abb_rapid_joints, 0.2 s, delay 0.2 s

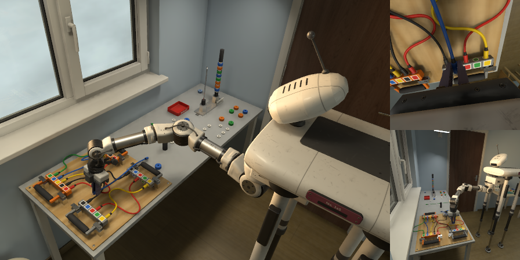R joints 6 97 -103 64 -72 75 146, 830 303 115, 0 14 -99, -100 2 1, 12. Torso joints 581. Base. Camera 6 824 1155, 44 -67 -60, -81 -59 7
MoveAbsJ [6.3,97.5,-103.0,63.6,-72.5,75.0,146.0], vmax, fine, tool0;
g_MoveTo 12.3;
Set_torso [580.6];
Set_base [0.0,0.0,0.0];

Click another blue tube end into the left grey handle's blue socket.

MoveAbsJ [0.0,96.7,-107.7,57.9,-74.9,79.3,146.6], vmax, fine, tool0;
g_MoveTo 0.3;
